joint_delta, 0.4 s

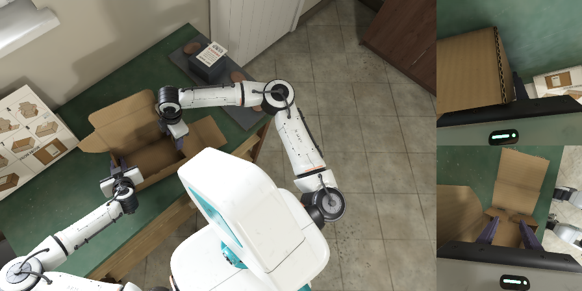R joints 102 13 -97 78 103 -84 -30, 502 -12 92, 3 8 -100, -100 -7 -3, 59. L joints 100 50 -123 124 23 -62 97, 554 205 29, 79 -2 -62, 6 100 4, 22. Torso joints 205. Base. Camera 52 79 1052, 33 -21 -92, -51 -86 1

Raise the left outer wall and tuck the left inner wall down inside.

R488506492500497501494501 L454485491492423467550500 T498 B500500500
